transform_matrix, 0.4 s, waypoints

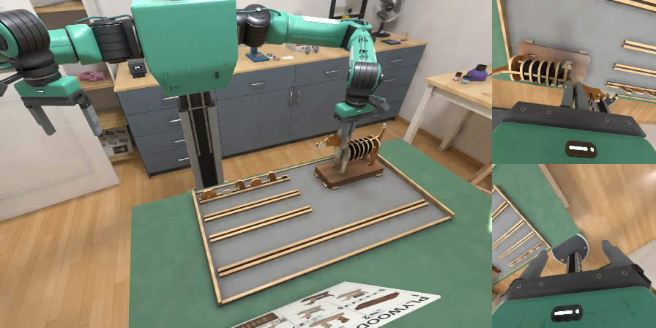R 427 -348 391, -1 0 -100, -39 -92 0, 110. L 479 432 216, -1 0 -100, 1 -100 0, 5. Base. Camera 1040 -106 687, -74 23 -64, 32 95 -3
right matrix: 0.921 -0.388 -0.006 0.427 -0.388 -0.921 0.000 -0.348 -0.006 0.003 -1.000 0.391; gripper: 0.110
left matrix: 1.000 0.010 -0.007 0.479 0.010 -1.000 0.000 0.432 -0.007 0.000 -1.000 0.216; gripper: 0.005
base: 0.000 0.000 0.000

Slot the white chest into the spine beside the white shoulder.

right matrix: 0.921 -0.388 -0.006 0.427 -0.388 -0.921 0.001 -0.348 -0.006 0.002 -1.000 0.391
left matrix: 1.000 0.009 -0.007 0.478 0.009 -1.000 0.001 0.431 -0.007 -0.001 -1.000 0.207; gripper: 0.000
